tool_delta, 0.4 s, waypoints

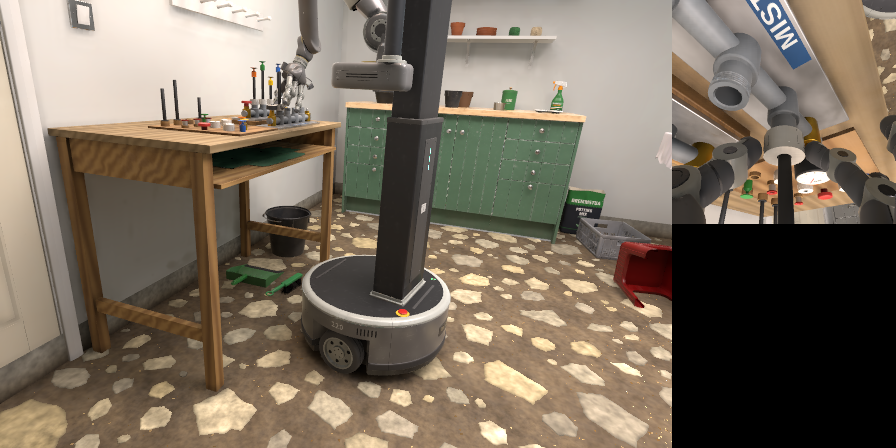R -225 68 1710, -39 87 -32, 57 -5 -82, 39, tips 0 -33 176, 30 95 176, 0 30 178, -30 95 176. Base. Camera 999, 1 32 95, 100 -5 0

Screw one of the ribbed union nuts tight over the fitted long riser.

R499497501458504428503t500499500i500519489m500502500r500519489 B500500500
